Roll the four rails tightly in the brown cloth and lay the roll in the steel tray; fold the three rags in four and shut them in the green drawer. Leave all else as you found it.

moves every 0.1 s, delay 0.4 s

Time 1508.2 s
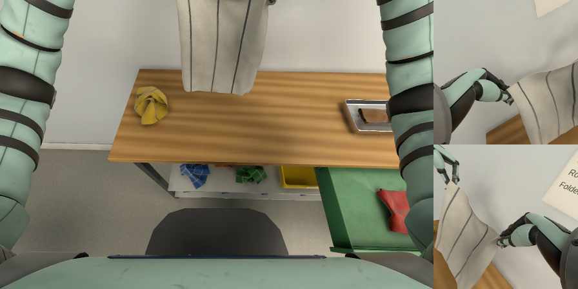C562 R531544366457590510470475592000t513536606i517543606m503538605e592559297 L475542367538591516497518402000t513464605i520457606m503463605e412553302 E500555

hold
hold
hold
hold
hold
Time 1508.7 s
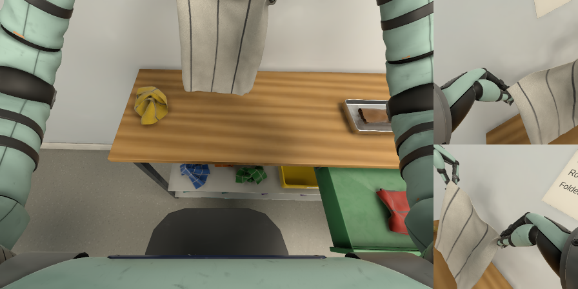C562 R531544366457590510470475592000t513536606i517543606m503538605e592559297 L475542367538591516497518402000t513464605i520457606m503463605e412553302 E500555

R501499500 L499499500501499504500
R502499501 L498500501501498508500
R503499501 L499499501501498509500
R503498501 L499499501501498510500
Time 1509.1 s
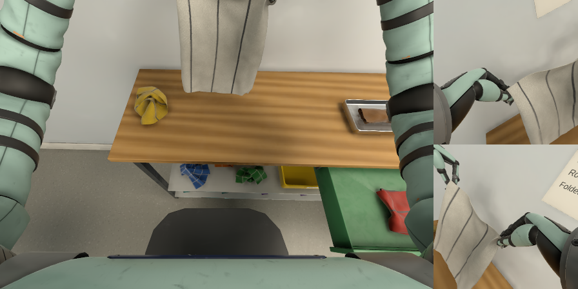C562 R531544366457590510470475592000t513536606i517543606m503538605e592559297 L475542367538591516497518402000t513464605i520457606m503463605e412553302 E500555

R503498501 L499500501501498510500
R502499501 L499499501501498510500
R502499501 L498499501501498510500
R503499502 L498499501501498509500
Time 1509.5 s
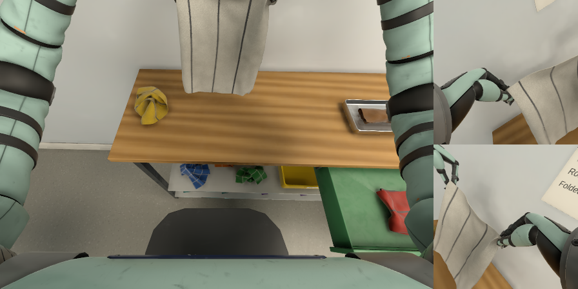C562 R531544367457590510470475592000t513536606i517543606m503538605e592559296 L474542368529594518497519402000t513464605i520457606m503463605e413551303 E500555

R503498502 L498500501501498509500
R502498501 L498500501501498510500
R502499501 L498500501501498510500
R502499501 L499500501501498509500
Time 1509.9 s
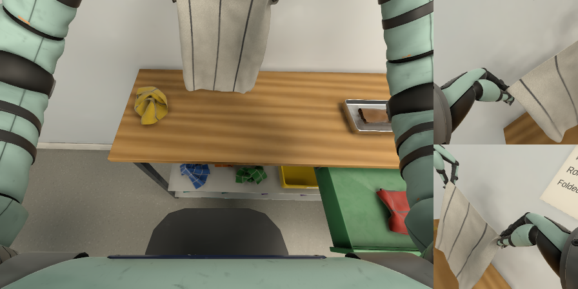C562 R533544368457590510470476592000t513536606i517543606m503538605e592559297 L473543370514597519497520402000t513464605i520457606m503463605e415547304 E500555

L499498500501499505500
hold
L499499499
hold
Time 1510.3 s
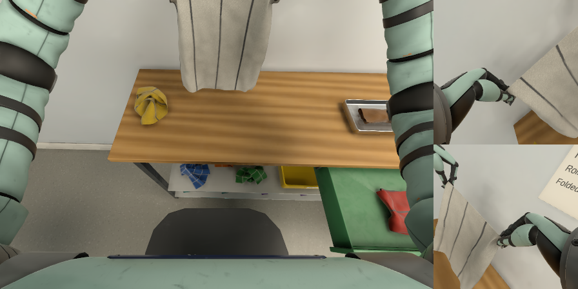C562 R534544369457590510470475592000t513536606i517543606m502538605e592559297 L472544371499598521497521402000t513464605i520457606m503463605e418545305 E500555

R500498499
hold
hold
hold
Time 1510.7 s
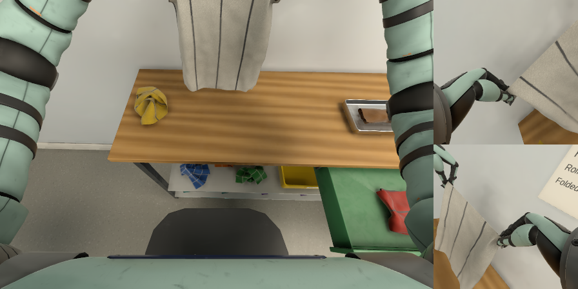C562 R534545369457590510470475592000t513536606i517543606m503538605e592559297 L472544371495597522497522402000t513464605i520457606m503463605e419544305 E500555

hold
hold
hold
hold
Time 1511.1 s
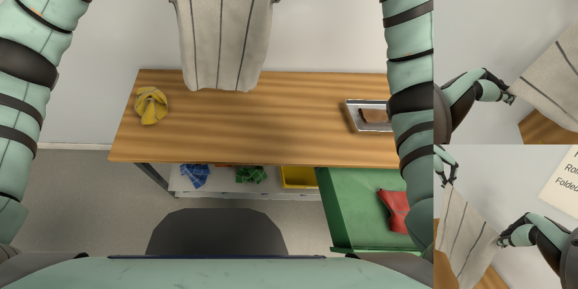C562 R534545369457590510470475592000t513536606i517543606m503538605e592558297 L472544371495597522497522402000t513464605i520457606m503463605e419544305 E500555

hold
hold
hold
hold
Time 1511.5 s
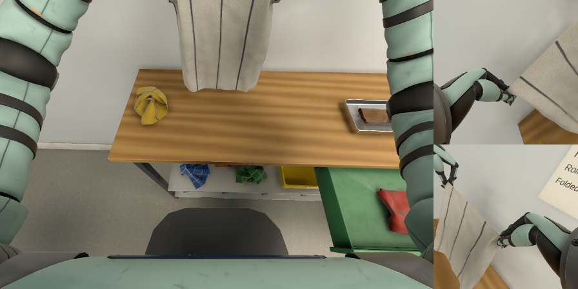C562 R534545369457590510470475592000t513536606i517543606m503538605e592558297 L472544371495597522497522402000t513464605i520457606m503463605e419544305 E500555

hold
hold
hold
hold
hold
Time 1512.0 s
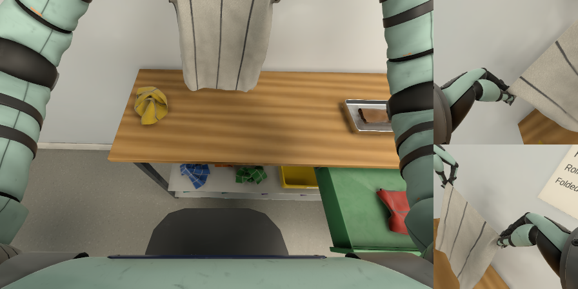C562 R534545369457590510470475592000t513536606i517543606m503538605e592558297 L472544371495597522497522402000t513464605i520457606m503463605e419544305 E500555

hold
R500508507501500498500 L500509506502500500500
R499517513501501497500 L501519513504500500500
R499519505501501498500 L500520505504500500500
R499517493502500499500 L499518493503500500500
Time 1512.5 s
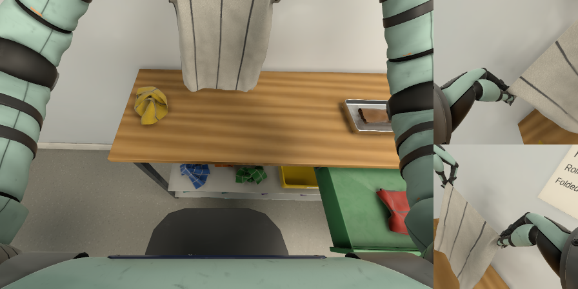C562 R534545369457590510470475592000t513536606i517543606m503538605e592558297 L472544371495597522497522402000t513464605i520457606m503463605e419544305 E500555

R499515486503500500500 L500515486503500500500
R499514483503500501500 L500514483
R500514481502500501500 L500514481502500499500
R500514480503500501500e506521487 L499514480503500499500
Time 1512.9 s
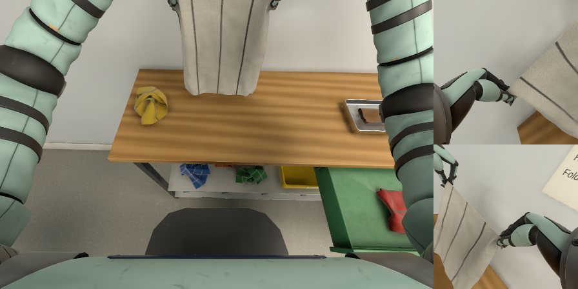C562 R534552372460591512470475592000t513536606i517543606m503538605e591563295 L472552374494596526497526403000t513464605i520457606m503463605e417551304 E500555

R499514480503500501500 L498515480503500499500
R499514479502500501500 L499515479503500499500
R499515478502500501500 L499515478502500499500
R499516479502499501500 L499516479501500499500
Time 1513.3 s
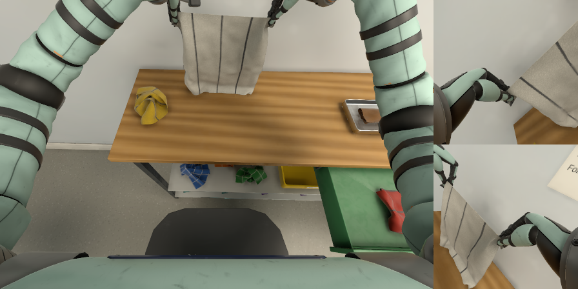C562 R534559366459590516471471591000t513536606i517543606m503538605e595572290 L472559368495595530497530405000t513464605i520457606m503463605e412557302 E500555

R499516479501499501500 L500517479501500499500
R499516479501500500500 L499516480501500500500
R499516479501500500500 L499516480502500500500
R499517480501500501500 L499517479
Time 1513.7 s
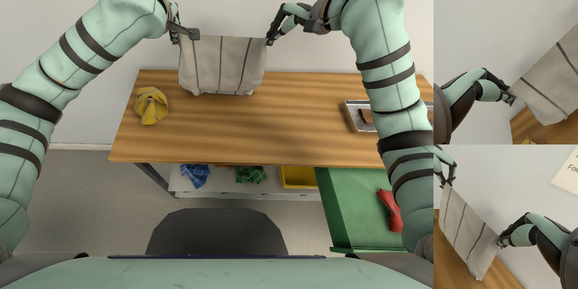C561 R534565358458589520471467590000t513536606i517543606m503538605e599579284 L472565360496594534498534406000t513464605i520457606m503463605e409562299 E500555

R499517480501500501500e501520481 L499517479501501499500
R499516479502499501500 L499516479501501499500
R499516479 L499517479502500499500
R500517479502500500500 L500518479502500499500
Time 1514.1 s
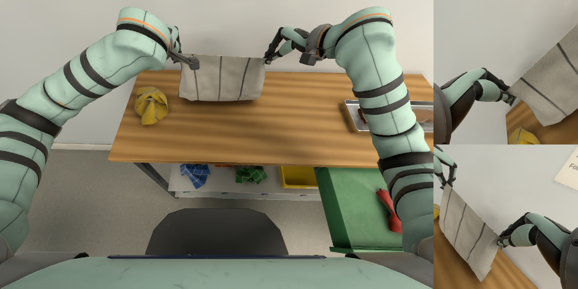C561 R533574348457588522471464589000t513536606i517543606m503538605e602588274 L472574350497593537498537407000t513464605i520457606m503463605e404570294 E500555

R500518479502500500500 L500518480502500499500
R499518479502500501500 L499518479502500499500
R499518479502500501500 L499517479502501499500
R499517479502500501500 L499518480502501499500
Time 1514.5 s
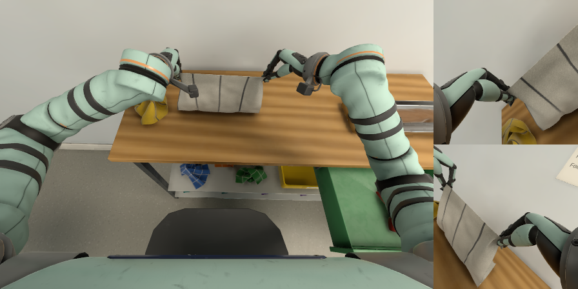C561 R533582340456587524471461588000t513536606i517543606m503538605e603596265 L471582342499592540498540408000t513464605i520457606m503463605e401577289 E500555

R499517479 L499518480502500499500
R499518480502500500500e495514470 L499518479502500499500
R499520479503499501500e493515466 L499519479502501499500
R499521478503499501500 L499521479503501499500e492509486
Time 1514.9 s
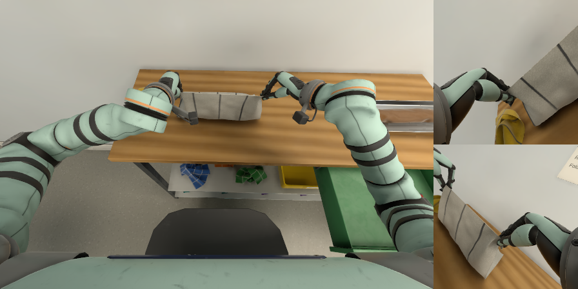C561 R533590332456585527472458586000t513536606i517543606m503538605e603601256 L471590334501591542497542409000t513464605i520457606m503463605e399583285 E500555

R499522479502500501500 L499522479503500499500e493509485
R499522479502500501500 L499522478503500498500e494509484
R500522478503500501500 L500522478502501498500
R500522478503500501500 L499523479502501499500
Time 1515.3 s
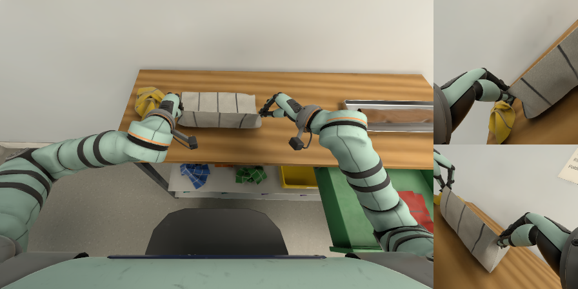C561 R532599322454584530472454585000t513536606i517543606m503538605e600609238 L471600324503589546497546411000t513464605i520457606m503463605e396589277 E500555

R499522479503500501500 L499523479503501498500
R499522481504500501500 L499522481504502497500
R500514488 L499513488
L500504496501501499500e498497500
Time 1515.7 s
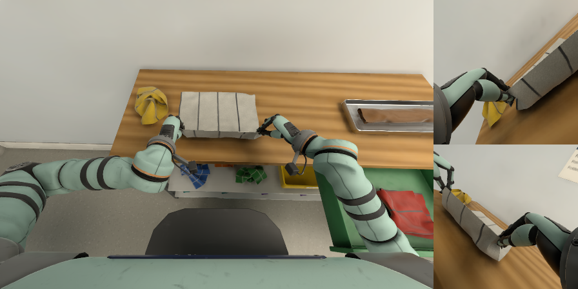C561 R532608314453582533473451583000t513536606i517543606m503538605e599611225 L471609317505587549498549413000t513464605i520457606m503463605e394593271 E500555

hold
L500498500
hold
hold
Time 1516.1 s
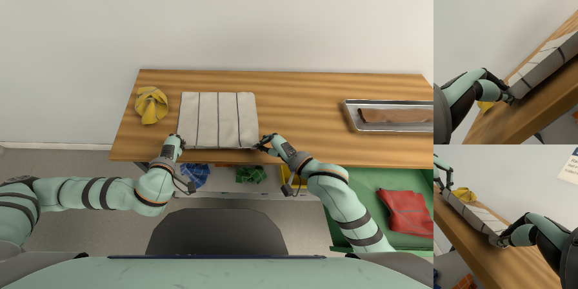C561 R532617307452580537474447581000t513536606i517543606m503538605e597611212 L470617310508584553498554416000t512464605i520457606m503463605e391595265 E500555

hold
R500498499
hold
hold
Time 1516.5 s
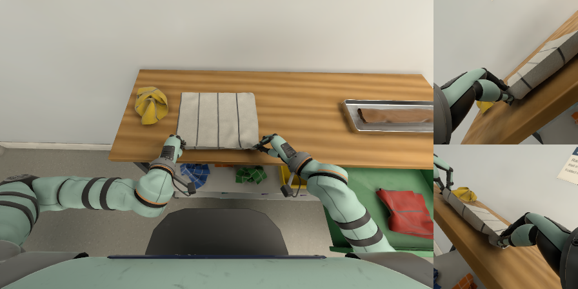C561 R532618307452580537474447581000t513536606i517543606m503538605e597610212 L471618310509584553497554416000t512464605i520457606m503463605e391594266 E500555

R500491503499500500500 L499492503499500500500
R500484506 L499485506498500500500
R500483508498500499500 L500483507497500500500
R500483509498500499500 L500482508497500500500
R500483511497500499500 L500482511496500500500e501492512
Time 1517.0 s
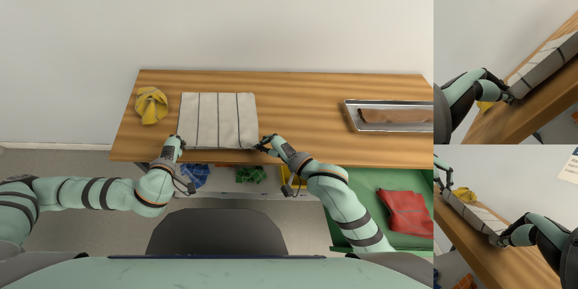C561 R532617307452580537474447581000t513536606i517543606m503538605e597610212 L471618310509584553498554416000t512464605i520457606m503463605e391595266 E500555

R500483514496500499500 L499483513495500500500e501489514
R499483516496500499500 L499484515495500500500e502489514
R499484517496500499500 L499484515494500500500e502489514
R500486518495500498500 L499486517493500500500e503488514
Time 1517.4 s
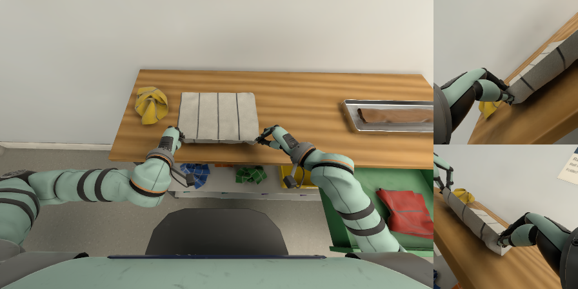C561 R532611311453581534473450582000t513536606i517543606m503538605e598611220 L470611313509586550497550413000t512464605i520457606m503463605e391593268 E500555

R500488520494500498500 L500487519493500500500e503486514
R499488522494500498500 L500488520493500500500e503484515
R500490522495500498500 L499489520492500500500
R500493523494500498500 L499492521492500500500
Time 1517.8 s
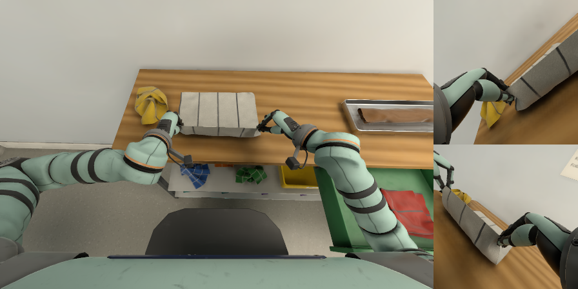C561 R532604318454584529472456585000t513536606i517543606m503538605e600610234 L470605319509590542497542409000t513464605i520457606m503463605e392588274 E500555

R499495524494500498500 L499495522492500500500
R499496524494501497500 L499496523491500500500
R500497524494501497500 L499497523491500500500
R500500524494500498500e492490525 L500500523492500500500
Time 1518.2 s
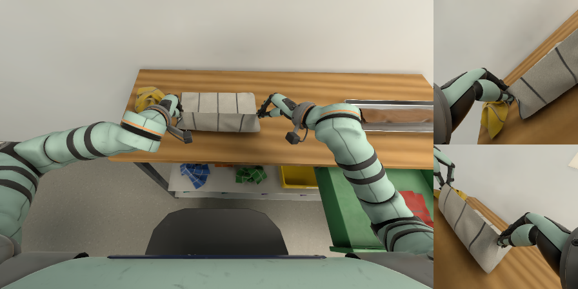C561 R532600327457588521471464589000t513536606i517543606m503538605e601606249 L470600328508595531497531405000t513464605i520457606m503463605e393582281 E500555

R500503524494500498500e490491523 L500504522492500500500
R500506524494500498500e490491523 L499505522492500500500
R499507524494500498500e489491522 L499506522492500500500
R499509522494500498500e488492519 L499509521492500500500
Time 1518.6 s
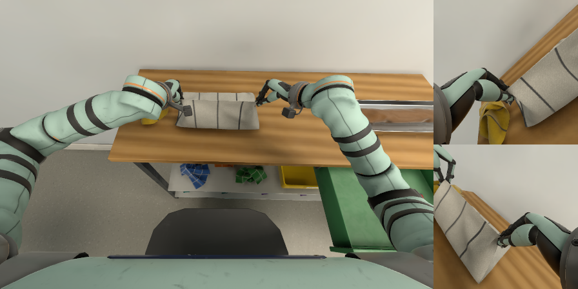C561 R532599339461591511470476592000t513536605i517544606m503538605e599599265 L470600339508598516497516401000t513463605i520457606m503463605e397576287 E500555

R500511520495500498500 L499511519493500500500
R500512518495501498500 L499513517494500500500
R500512517496501498500 L499513516494500500500
R500513516498500498500 L500513515496500500500
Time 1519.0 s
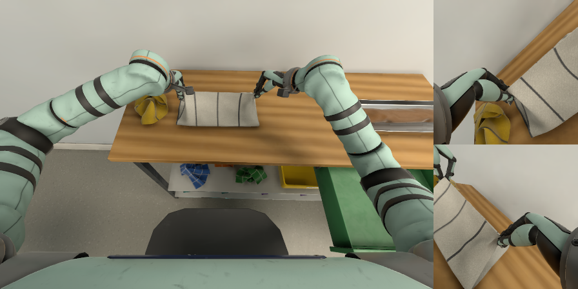C562 R532602349463593502469485594000t513536605i517544606m503538605e596596272 L470602348508600504497504400000t513463605i520457606m503463605e400574290 E500555

R499513514499500499500 L500513513
R500513513 L499513512499500500500
R500511511499501499500 L499512510
R500506506 L500507506
